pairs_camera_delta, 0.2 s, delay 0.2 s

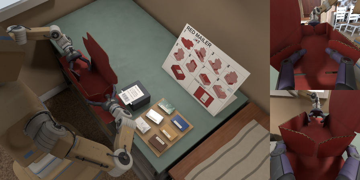R -195 15 1400, -59 -53 61, 80 -52 32, 126, tips 0 -81 141, 0 85 137. L -293 -103 1468, 57 79 -22, -81 50 -31, 53, tips 0 38 146, 0 -32 146. Base. Camera 1985, 0 -53 -84

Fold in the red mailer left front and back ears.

R: position x=+0 y=+0 z=+1 rotation rx=-0.1 ry=-0.1 rz=+0.2 thumb thumb_x=+0 thumb_y=+34 thumb_z=+9 index index_x=+0 index_y=-51 index_z=+11 | L: position x=+0 y=+0 z=+0 rotation rx=+0.0 ry=-0.1 rz=+0.1 grip=+11 thumb thumb_x=+0 thumb_y=+7 thumb_z=+1 index index_x=+0 index_y=-8 index_z=+1 | base forward=+0 left=+0 turn_left=+0.0
